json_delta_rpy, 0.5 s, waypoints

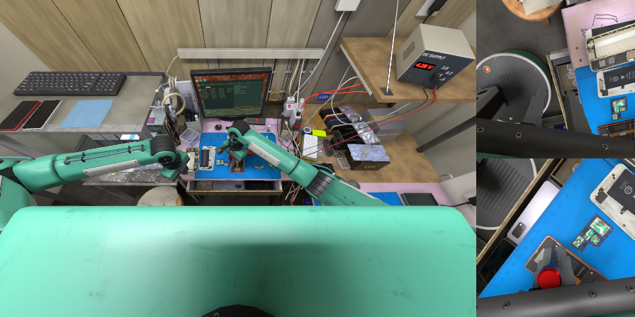R 494 33 68, -17 17 -97, 66 75 2, 6. L 395 237 136, 0 1 -100, 91 -42 -1, 27. Base. Head 0 60. Camera 122 2 765, 50 0 -87, 0 -100 0

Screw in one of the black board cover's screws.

{"right": {"position": {"x": 10.9, "y": 2.0, "z": 6.5}, "rotation": {"roll": 0.4, "pitch": -0.3, "yaw": 46.3}, "grip": 0.00}, "left": {"position": {"x": -0.4, "y": 0.0, "z": 0.0}}, "base": {"forward": 0.0, "left": -0.1, "turn_left": 0.0}}
